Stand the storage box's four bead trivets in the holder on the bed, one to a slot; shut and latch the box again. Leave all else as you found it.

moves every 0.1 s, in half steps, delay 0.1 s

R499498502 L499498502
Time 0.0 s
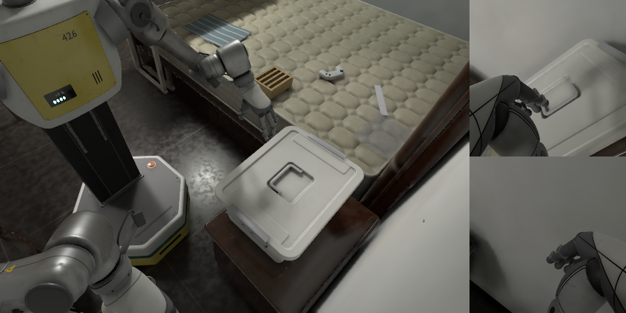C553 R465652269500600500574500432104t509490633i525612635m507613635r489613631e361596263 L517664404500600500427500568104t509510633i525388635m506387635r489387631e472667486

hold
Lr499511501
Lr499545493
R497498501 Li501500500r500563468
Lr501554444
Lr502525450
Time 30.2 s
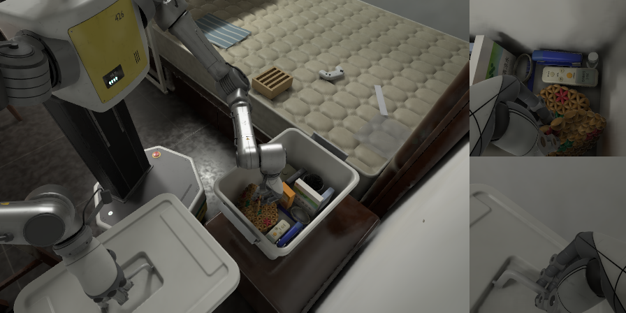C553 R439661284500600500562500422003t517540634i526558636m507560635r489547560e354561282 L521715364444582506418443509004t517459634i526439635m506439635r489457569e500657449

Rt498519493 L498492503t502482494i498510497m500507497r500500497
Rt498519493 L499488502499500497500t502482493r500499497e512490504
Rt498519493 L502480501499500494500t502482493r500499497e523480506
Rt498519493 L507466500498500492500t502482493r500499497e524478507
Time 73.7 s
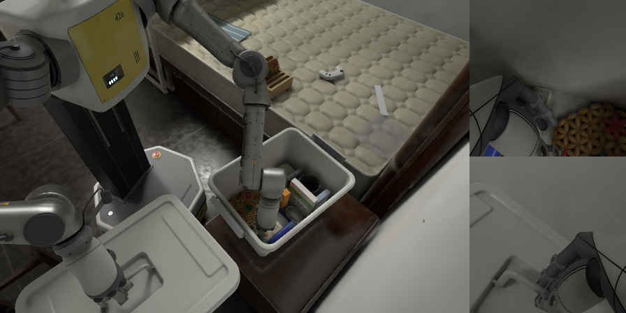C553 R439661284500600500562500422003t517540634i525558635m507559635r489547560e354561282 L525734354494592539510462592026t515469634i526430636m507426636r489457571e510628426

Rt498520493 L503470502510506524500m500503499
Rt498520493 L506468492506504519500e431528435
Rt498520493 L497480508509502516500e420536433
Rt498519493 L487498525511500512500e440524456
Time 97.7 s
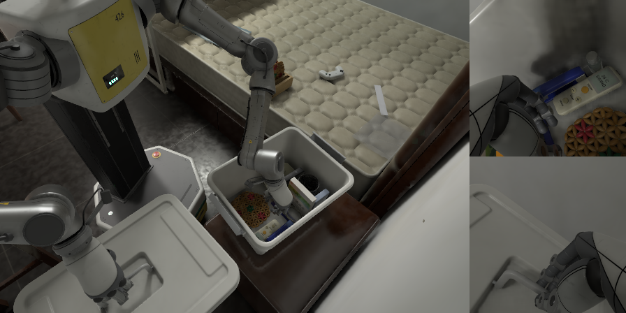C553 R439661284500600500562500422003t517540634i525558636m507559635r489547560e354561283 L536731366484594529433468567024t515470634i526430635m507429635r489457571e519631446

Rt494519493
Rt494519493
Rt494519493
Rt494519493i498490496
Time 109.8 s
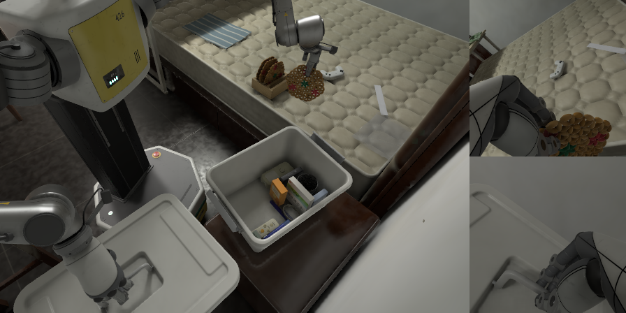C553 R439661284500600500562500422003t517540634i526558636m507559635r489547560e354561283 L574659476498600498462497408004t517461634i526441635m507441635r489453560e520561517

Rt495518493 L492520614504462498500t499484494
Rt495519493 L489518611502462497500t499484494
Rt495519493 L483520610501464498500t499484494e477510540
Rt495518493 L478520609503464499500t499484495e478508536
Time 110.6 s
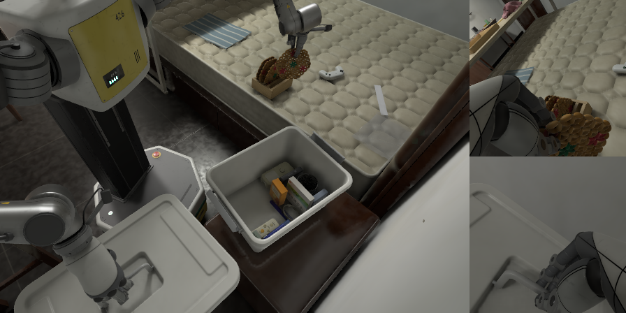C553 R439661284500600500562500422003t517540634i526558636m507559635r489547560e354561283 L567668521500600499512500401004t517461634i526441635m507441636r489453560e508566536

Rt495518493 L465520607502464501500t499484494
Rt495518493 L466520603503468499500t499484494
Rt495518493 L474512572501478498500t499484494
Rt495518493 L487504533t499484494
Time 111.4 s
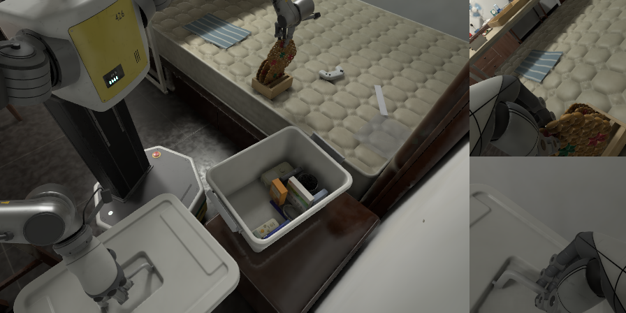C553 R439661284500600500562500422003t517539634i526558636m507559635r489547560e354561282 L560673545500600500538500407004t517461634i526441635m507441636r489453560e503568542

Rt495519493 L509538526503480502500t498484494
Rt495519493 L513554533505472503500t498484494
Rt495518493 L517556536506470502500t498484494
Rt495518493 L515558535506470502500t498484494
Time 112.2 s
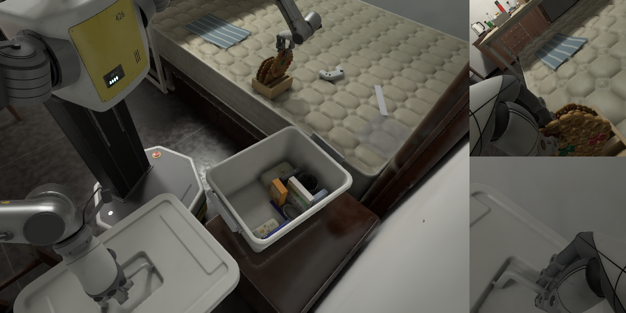C553 R439661284500600500562500422003t517540634i526558636m507559635r489547560e354561283 L565696556495600505565507424004t517461634i526441635m507441636r489453560e518591527

Rt495518493 L500572500503500499500t498484494
Rt495518493 L498560499t498484494
Rt495518493 L498548499503500499500t498484494
Rt495518494 L497534501501500498500t498484494
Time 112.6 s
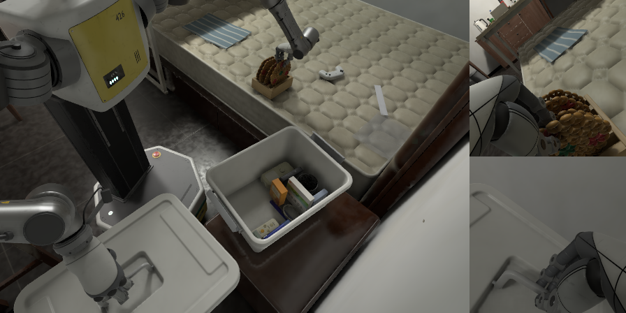C553 R439661284500600500562500422003t517540634i526558636m507559635r489547560e353561283 L565710556494600506566509425004t517461634i526441635m507441636r489453560e520604521

Rt495518494 L496526502497500498500t498487495i499507497m499506497
Rt495518494 L498514503t499494498i499503499m500503499
Rt495519493 L496506502t500499500i500499500m500499500
Rt495519493 Lt500499500
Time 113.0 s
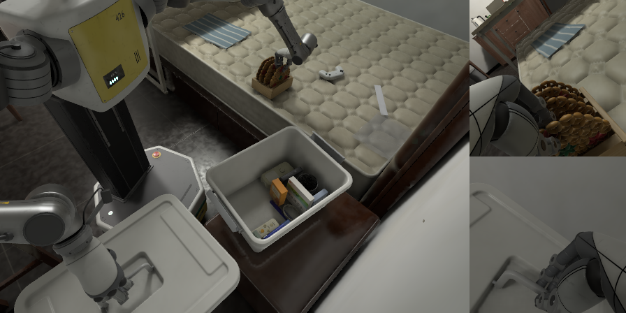C553 R439661284500600500562500422003t517539634i526558636m507559635r489547560e353561283 L565715556495600505566507425005t516462634i526441635m507442635r489453560e520607520

Rt495519493 L495498504t500499500i500499500m500498500
Rt495519493 L494492508498500496500t500500499i500499500m500497500
Rt495519493 L490486510493500493500t500501499i500497500m500495500
Rt495519493 L484480516489500488500t500503499i500495500m500491501e487452537
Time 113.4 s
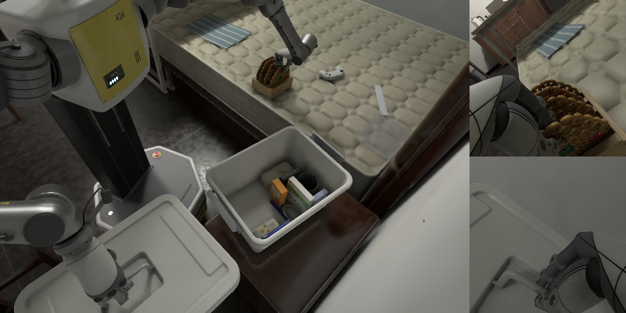C553 R439661284500600500562500422003t517540634i526558636m507559635r489547560e353561283 L565714556496600505566506425007t516464634i526440635m507442635r489453560e519604523

Rt495519493 L482478519486500485500t500500499i500499500m500493501
Rt495519493 L483460515490500490500t500502500i500496500m500488502r500501501
Rt495519493 L487440508t499505500i500493500m500483502r500502505
Rt495519493 L493446503t499505501m501482502r500503507
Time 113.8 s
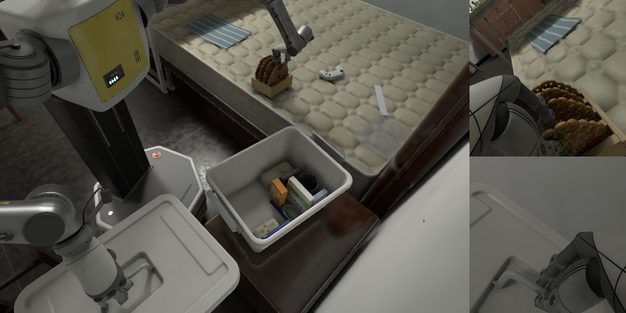C553 R439661284500600500562500422003t517540634i526558636m507559635r489547560e354561282 L563708558503600498566496425014t516466634i526436635m506437634r489454561e516593531

Rt495519493 Lt500502500m500492500r500503507
Rt495519493 Lm500503499r500501506
Rt495519493 Lt500499500m500506500
Rt495519493 L497498501m500505500
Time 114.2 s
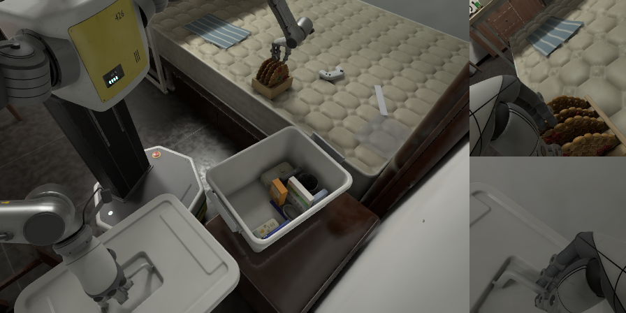C553 R439661284500600500562500422003t517540634i526558636m507559635r489547560e354561282 L563703559503600497566496425025t515469634i526430635m507426635r489457570e515590532

Rt495519493 Lr500500501
Rt495519493 L500482493502500501500
Rt495519493 L508444474505502506500
Rt495519493 L517416454509508508500
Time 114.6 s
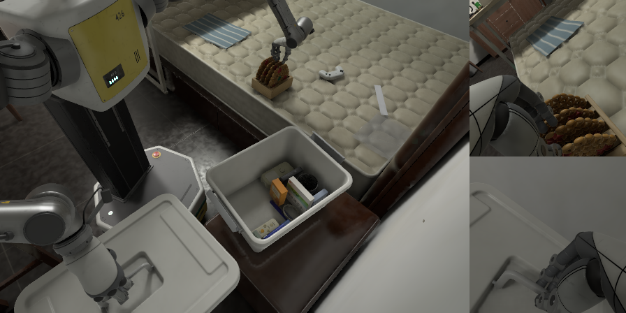C553 R439661284500600500562500422003t517540634i526558636m507559635r489547560e354561282 L563701558502600498566497425024t515469634i526429635m507429635r489456571e515587532

Rt495519493 L527416436508520506500
Rt495519493 L531434427505532503500e510458482
Rt495519493 L534454426501538503500e512468479
R503496509t495519493 L536466427499540502500e513476477
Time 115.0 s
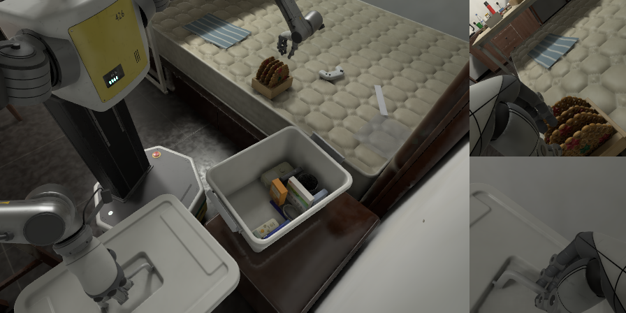C553 R439661284500600500562500422003t517540634i526558636m507559635r489547560e354561282 L568686545498600503553503415024t515469634i526429635m507429635r489457571e516578530

R515496527t495519493 L534472429498540499500
R525498541502502501500t495519493 L534474429498540499500
R529498549t495519493e564506478 L533474431498540499500
R529498549503502502500t495519493 L534474429497540501500
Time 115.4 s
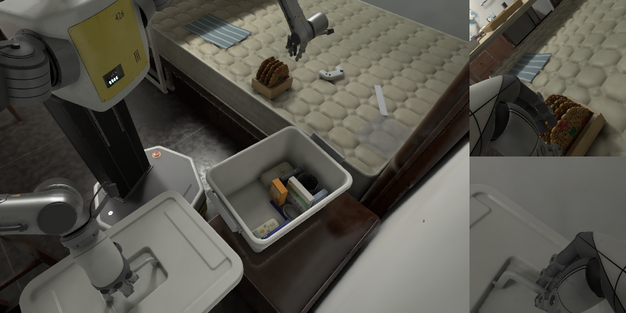C553 R443661290499600501561501421003t517540634i526558636m507559635r489547560e362562279 L576680530499600502527503404024t515469634i526429635m507429635r489457571e518575526

R530494548t495519493 L533472431497540501500
R529498549503502502500t495519493 L532472432498540499500
R529498549t495519493 L529472433498540499500
R529496549502502501500t495519493 L529474433499538502500
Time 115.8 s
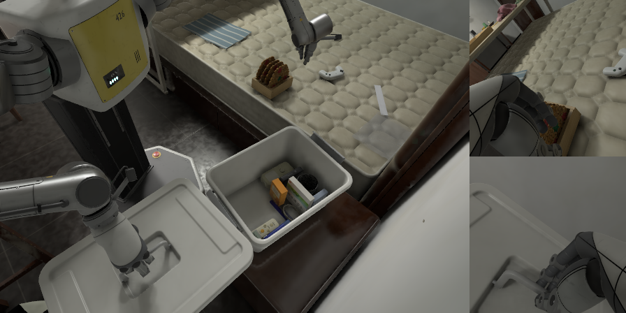C553 R449661300498600502560503420003t517540634i526558636m507559635r489547560e375564276 L583675516499600502498502400024t515469634i526429635m507429635r489457571e519572523

R529496549503502502500t495519493 L527476436499538502500e511488476
R529496549t495519493 L523476438497540501500e509484480
R530498548502500501500t495519493 L518478439497540501500
R529498549502500501500t495519493 L516478441498540503500
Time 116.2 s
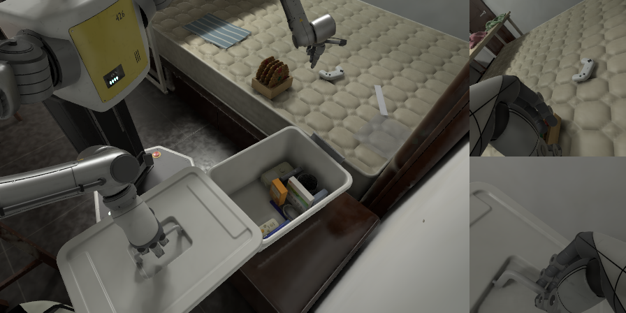C553 R455661309497600504559505420003t517540634i526558636m507559635r489547560e390566274 L588670502499600501470501404024t515469634i526429635m507429635r489457571e521569520

R530498548503502502500t495519493 L515480443498540503500
R530498548t495519493 L515480443498540503500t499503500i500497500m500497500
R532498549502502501500t495519493 L511480445498538503500t499507500i500493500m500494500
R533498547502502501500t495519493 L507480447497538505500t498510500i500490500m500491500
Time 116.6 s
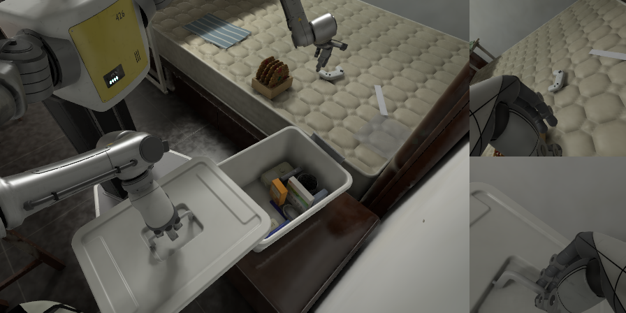C553 R462661319496600505558507419003t517540634i526558636m507559635r489547560e406569275 L592667490496600501445499417027t515470634i526428635m507428635r489457571e521568518

R534498545t495519493 L506482449497538505500t498511500i500489500m500489500
R535498544502500501500t495519493e572508518 L504482449498540506500t499509500i500491500m500491500e504490488
R534498543502500501500t495519493e570508522 L502482448498540506500e503486485
R535500541503502499500t495519493e567510527 L501484450498540506500
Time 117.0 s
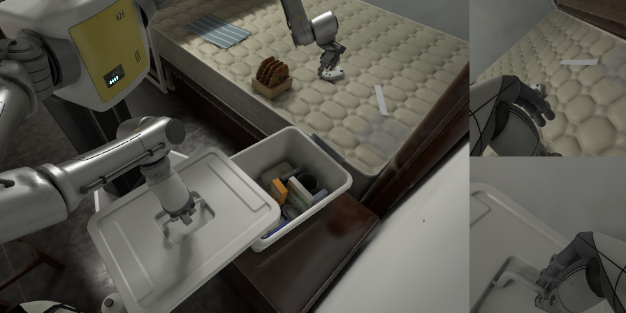C553 R469661329495600506558508419003t517540634i526558636m507559635r489547560e421571279 L593663479492600502424495435051t513483634i526415635m507416635r489457571e522565517

R538500541503502499500t495519493 L498484450498538506500
R540500540t495519493 L497484452498538506500
R542500538502500501500t495519493 L496486453498538506500
R540500537t495519493 L493488454498540506500
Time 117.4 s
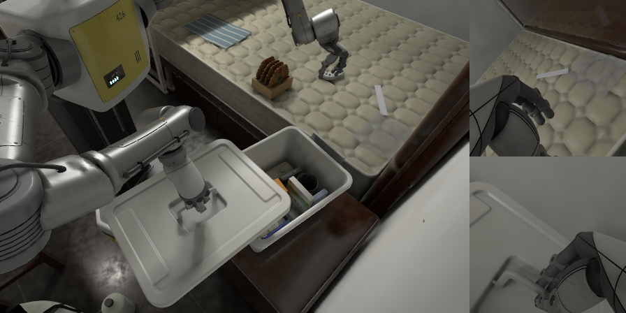C553 R478662337495600507557509418003t517540634i526558636m507559635r489547560e434573284 L593661469488599504409491459054t513484634i526414635m507415635r489457571e522564515

R541500536t495519493 L492488455498540506500
R542502534503500499500t495519493 L491486457499538509500
R543502532t495519493 L489486456499538509500e506492485
R544502531t495519493 L489486456499538509500e506488480
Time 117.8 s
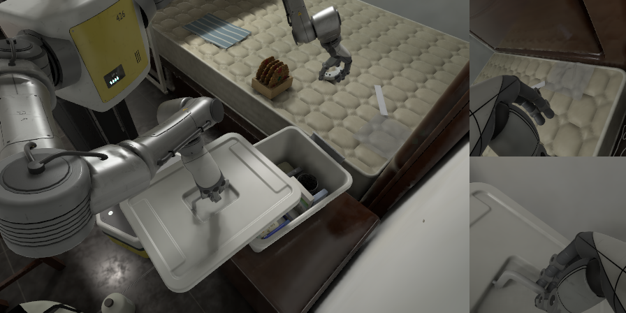C553 R487663344494599509556511418003t517540634i526558636m507559635r489547560e444576290 L592659460484598507402485485054t513484634i526414635m507415635r489457571e522563514

R546502532t495519493 L488488458500538507500
R544502531t495519493 L489488456500538507500
R546502529t495519493 L487488455499538509500
R547502527502500501500t495519493 L487488455499538509500
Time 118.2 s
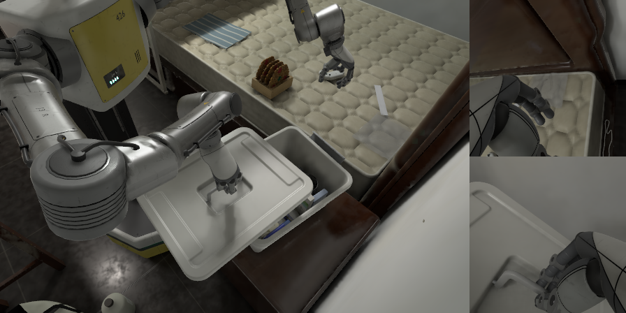C553 R497664351494599509557511418003t517540634i526558636m507559635r489547560e452578296 L590657451481597512403480513054t513484634i526414635m507415635r489457571e523561511

R548502526t495519493 L489488456500538507500
R548502526t495519493 L489488456500540507500
R548504526t495519493 L487486455499540509500
R548504526t495519493 L486486457499538509500e511496466
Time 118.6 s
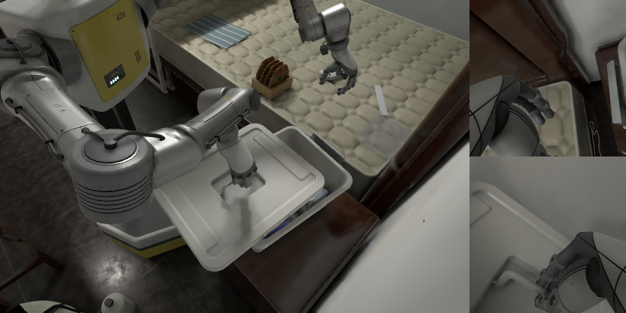C553 R507665356492599509556512418003t517540634i526558636m507559635r489547560e459580302 L588655442479596517412474539054t513484634i526414635m507415635r489457571e525560507

R546502525t495519493 L489488456500538507500
R546502525t495519493 L487488455500538507500
R548502526t495519493 L487488455499538509500
R548504526501500498500t495519493 L486488457499538509500
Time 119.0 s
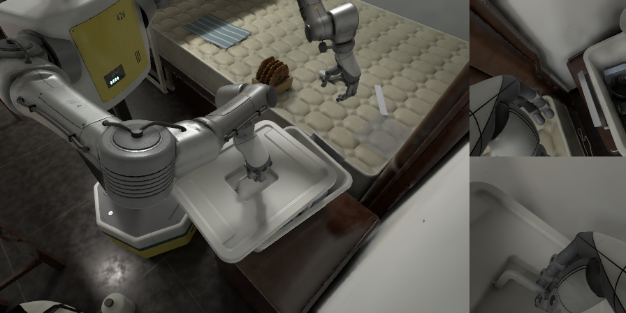C553 R518666361492599509556512418003t517540634i526558636m507559635r489547560e465582309 L586653434479595523427469561054t513484634i526414635m507415635r489457571e527560501

R548504526t495519493 L486488457500540507500
R540502520t495519493 L489490463501534506500
R521498512t495519493 L491492477
Rt495519493 L496496492501506503500
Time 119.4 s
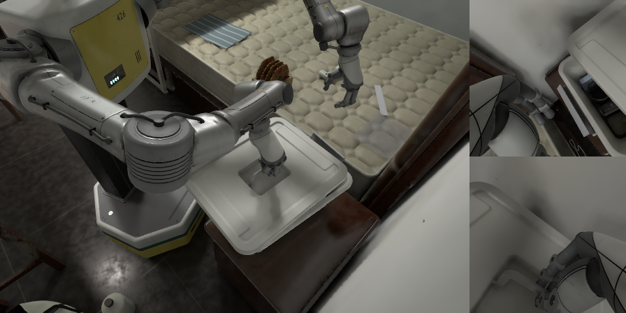C553 R527668366493599510556512418003t517540634i526558636m507560635r489547560e470584315 L584651426481594528446466577054t513484634i526414635m507415635r489457571e528562496

Rt495519493 L496496499
Rt495519493
Rt494519493
Rt494519493
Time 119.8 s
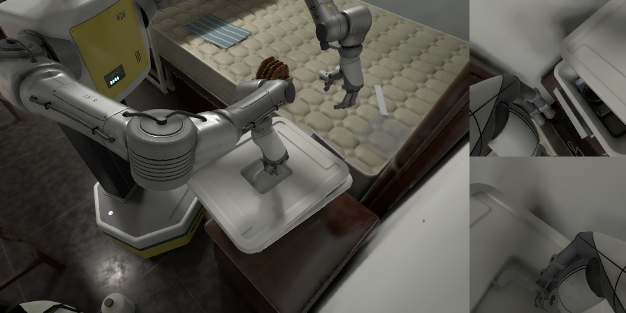C553 R527667366493599510556512418003t517540634i526558636m507559635r489547560e470584315 L584651426480594528448466578054t513484634i526414635m507415635r489457571e529563495

R498498496t494519493
Rt494519493 L496496499
Rt494519493
Rt494519493
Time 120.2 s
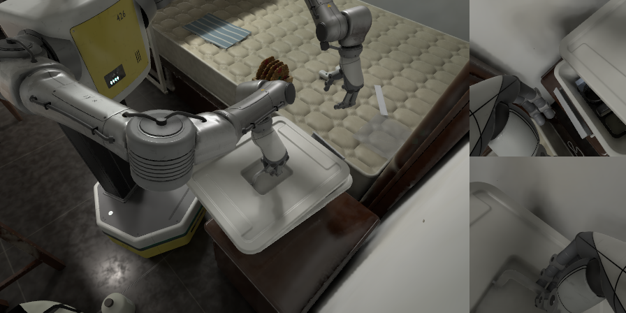C553 R527668366493599510556512418003t517540634i526558636m507559635r489547560e469584315 L584651426480594528447466578054t513484634i526414635m507415635r489457571e528562496

Rt494519493
R499498502500502500500t494519493
R525510520502504501500t494519493 L497498498
R558526543505508503500t494519493
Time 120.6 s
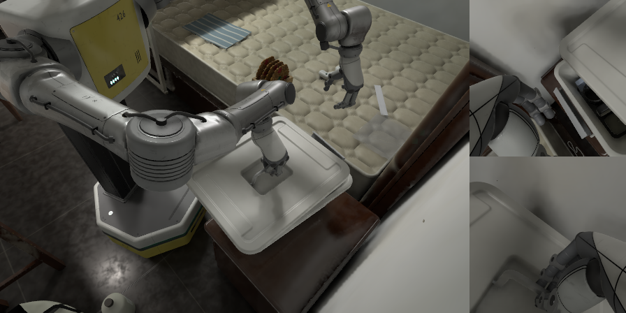C553 R528668366493599510556512418003t517539634i526558635m507559635r489547560e471585317 L584651426480594528447466578054t513484634i526414635m507415635r489457571e529562495

R568550549505510503500t494519493
R555570540503508502500t494519493
R530556523t494519493
R510524507t494519493
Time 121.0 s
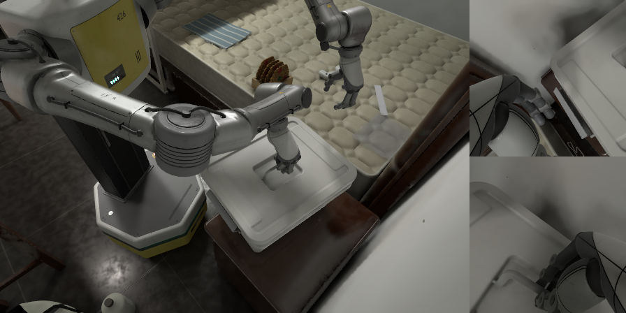C553 R540680375490599513550516415003t517540634i526558636m507559635r489547560e477595330 L584651426480594528447466578054t513484634i526414635m507415635r489457571e529563495

Rt494519493
Rt494519493
Rt494519493
R498500499499500502500t494519493
